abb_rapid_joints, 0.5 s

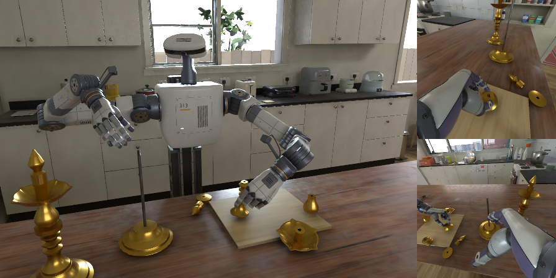R joints -32 86 62 127 100 -63 61, 441 -287 269, 10 63 -77, 99 -16 0, 96, tips 15 -12 123, 21 106 124, 4 106 125, -13 107 122, -28 104 102. L joints 65 26 -57 70 103 -72 -6, 589 26 60, -48 -38 -79, -63 78 0, 11, tips 13 -30 124, 18 -65 125, 7 -45 63, -10 -43 56, -22 -42 51. Torso joints 667. Base. Camera 1337 -302 505, -92 28 -29, 29 96 -2
T_ROB_R: MoveAbsJ [-32.4,86.4,61.7,127.0,99.9,-63.1,61.2], vmax, fine, tool0;
T_ROB_R: g_MoveTo 96.0;
T_ROB_R: Set_thumb [15.0,-12.1,123.1];
T_ROB_R: Set_index [21.1,105.7,124.2];
T_ROB_R: Set_middle [4.0,106.3,125.3];
T_ROB_R: Set_ring [-12.5,106.7,121.6];
T_ROB_R: Set_little [-28.1,104.4,102.2];
T_ROB_L: MoveAbsJ [64.6,25.7,-56.7,70.4,103.0,-71.9,-5.7], vmax, fine, tool0;
T_ROB_L: g_MoveTo 10.5;
T_ROB_L: Set_thumb [13.3,-29.6,124.1];
T_ROB_L: Set_index [17.7,-65.3,125.3];
T_ROB_L: Set_middle [6.6,-44.9,62.7];
T_ROB_L: Set_ring [-9.8,-42.9,55.6];
T_ROB_L: Set_little [-21.9,-41.8,50.9];
Set_torso [667.4];
Set_base [0.0,0.0,0.0];

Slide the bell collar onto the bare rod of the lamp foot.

T_ROB_R: MoveAbsJ [-32.4,86.4,61.7,127.1,99.9,-63.1,61.2], vmax, fine, tool0;
T_ROB_R: Set_thumb [14.9,-12.0,123.1];
T_ROB_L: MoveAbsJ [63.9,25.5,-56.8,70.0,102.9,-71.5,-6.5], vmax, fine, tool0;
T_ROB_L: g_MoveTo 0.0;
T_ROB_L: Set_thumb [19.1,-53.7,116.0];
T_ROB_L: Set_index [19.5,-41.5,116.3];
T_ROB_L: Set_middle [6.6,-44.7,62.9];
T_ROB_L: Set_ring [-10.8,-42.6,55.7];
T_ROB_L: Set_little [-21.5,-41.3,51.6];
